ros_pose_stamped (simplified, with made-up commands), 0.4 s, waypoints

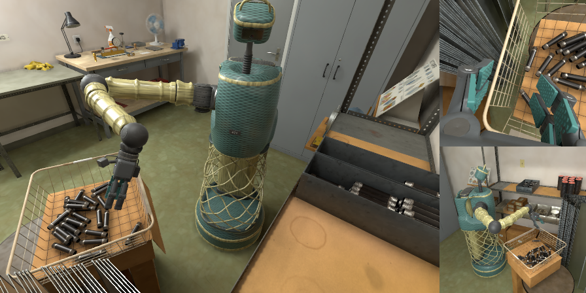R 758 -303 994, 56 -15 -82, -69 -63 -36, 66. Base. Camera 1150 143 1587, -79 -18 -58, -26 96 6
pose: {position: {x: 0.7577, y: -0.3035, z: 0.9944}, orientation: {x: -0.853, y: 0.425, z: -0.296, w: 0.061}}
gripper: {position: 0.0663}
base: {forward: 0.0000, left: 0.0000, turn_left: 0.000}

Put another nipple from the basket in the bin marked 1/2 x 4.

pose: {position: {x: 0.7718, y: -0.4033, z: 0.9464}, orientation: {x: -0.780, y: 0.573, z: -0.249, w: -0.014}}
base: {forward: -0.0001, left: 0.0000, turn_left: 0.000}
